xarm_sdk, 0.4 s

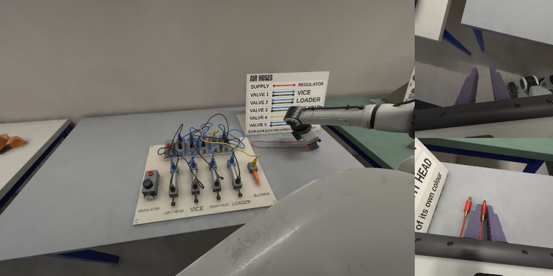R 272 -712 17, -30 -64 -71, -90 43 0, 13. L 268 461 195, 34 0 -94, 0 -100 0, 27. Base. Head -30 45. Camera 140 -40 514, 61 -35 -71, -50 -87 0
right.set_servo_cartesian([272.1, -711.6, 17.0, -179.9, -45.0, -115.4])
right.set_gripper_position(85)
left.set_servo_cartesian([267.6, 460.6, 195.4, 179.9, -20.2, -0.1])
left.set_gripper_position(182)
base.move(0.0, 0.0, 0.0)
head.move(-30.0, 45.0)

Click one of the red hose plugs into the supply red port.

right.set_servo_cartesian([272.5, -711.8, 26.0, -179.4, -44.7, -115.7])
right.set_gripper_position(0)
left.set_servo_cartesian([268.0, 459.9, 195.5, 180.0, -20.2, -0.1])
